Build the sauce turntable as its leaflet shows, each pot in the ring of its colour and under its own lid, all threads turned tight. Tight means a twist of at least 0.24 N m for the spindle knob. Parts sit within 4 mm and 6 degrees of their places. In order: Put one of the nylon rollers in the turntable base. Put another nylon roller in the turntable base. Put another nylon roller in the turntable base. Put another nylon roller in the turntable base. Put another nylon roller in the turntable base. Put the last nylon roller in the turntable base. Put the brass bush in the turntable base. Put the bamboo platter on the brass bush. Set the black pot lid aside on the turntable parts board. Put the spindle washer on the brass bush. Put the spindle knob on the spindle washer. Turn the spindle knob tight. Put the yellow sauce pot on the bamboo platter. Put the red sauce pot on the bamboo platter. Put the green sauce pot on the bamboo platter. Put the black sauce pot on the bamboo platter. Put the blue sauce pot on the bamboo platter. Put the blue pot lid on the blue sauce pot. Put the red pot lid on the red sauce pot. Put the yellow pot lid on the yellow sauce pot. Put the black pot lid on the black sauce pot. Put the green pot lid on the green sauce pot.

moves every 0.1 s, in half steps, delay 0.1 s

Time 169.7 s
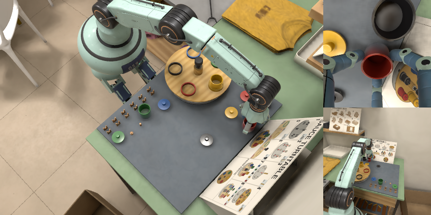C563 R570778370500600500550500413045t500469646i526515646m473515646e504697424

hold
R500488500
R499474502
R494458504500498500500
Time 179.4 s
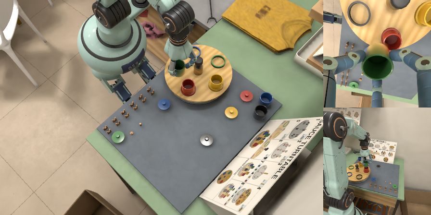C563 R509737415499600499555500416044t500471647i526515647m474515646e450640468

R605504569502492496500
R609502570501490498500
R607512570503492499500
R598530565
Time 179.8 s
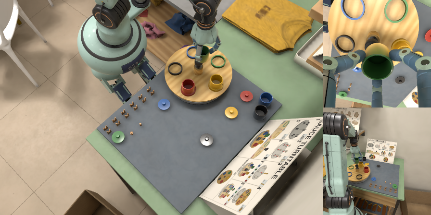C563 R532738430499600499560500420044t500471647i526515647m474515646e459642463

R583554554501498498500
R554578535
R529584519
R511570509
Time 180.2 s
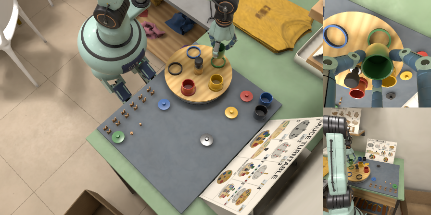C563 R544752438499600499560500420044t500471647i526515647m474515646e473647460

R503546503
R501522503
hold
hold
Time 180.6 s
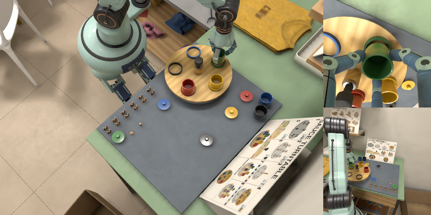C563 R545759439499600500560500420044t500471647i526515647m474515646e475649459

hold
R501506498503500497500
R501512498
R499516497503500499500
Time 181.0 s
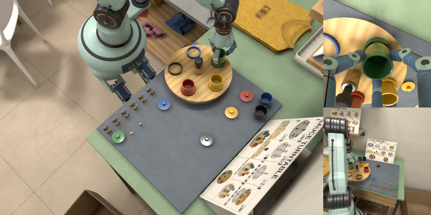C563 R545760439501600501560500420044t500471647i526515647m474515646e476649459

R500520500
R500518500
R500514500
hold
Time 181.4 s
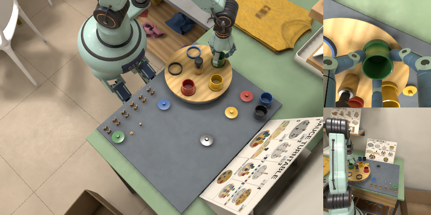C563 R545764439501600502560501420044t500471647i526515647m474515646e478650458

R500502500
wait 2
Rt500506498i494495498m506496498
Rt500499500i499500500m501500500
Rt500498500i502501500m498501500
Rt500496500i503502500m496502500
Rt500493500i505503500m494503500
hold
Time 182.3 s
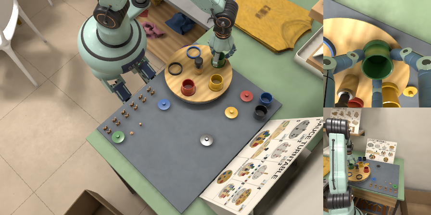C563 R545764439501600502560501420050t500467647i529516647m471517647e478650458

Rt500497500m498501500
hold
R500496500
R500490500
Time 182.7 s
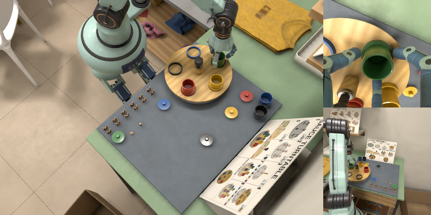C563 R545764439501600502560501420059t500463647i532519647m468519647e478650458

R500482500
R500472500
R506470492
R519472473500498500500
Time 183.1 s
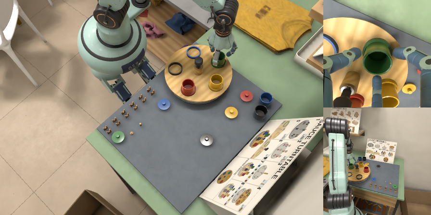C563 R545759438501600502560501420059t500463647i532519647m468519647e475649459

R536480448
R552492422500498500500
R563500408498496499500
R565502402
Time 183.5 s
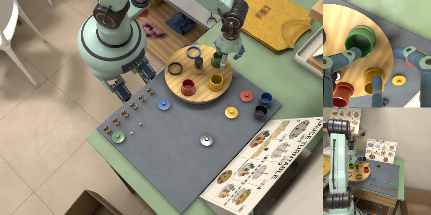C563 R554755425501600502562501421059t500463647i532519647m468519647e484655452

R565502402498498499500
R566504400496496498500
R565510402496496498500
R565518402496496498500
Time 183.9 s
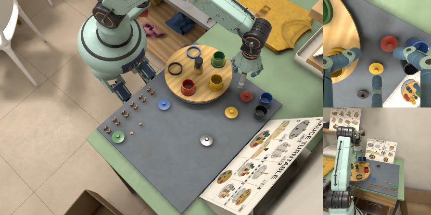C563 R568756404501600501564500423059t500463647i532519647m468519647e497670442

R562530409
R554544423496498498500
R538550445
R519548471498498499500
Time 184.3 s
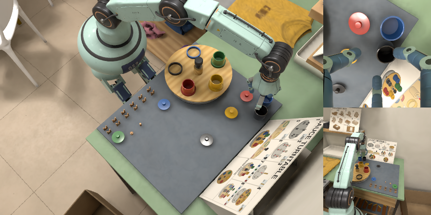C563 R581763385501600500565499424059t500463647i532519647m468519647e508693431

R509534489
R504518495
hold
hold
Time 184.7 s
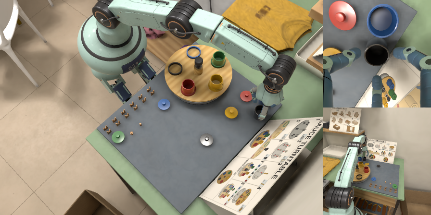C563 R583769383501600499566499425059t500463647i532519647m468519647e510698430

hold
R500514500500496500500
R500528500500492500500
R500534500
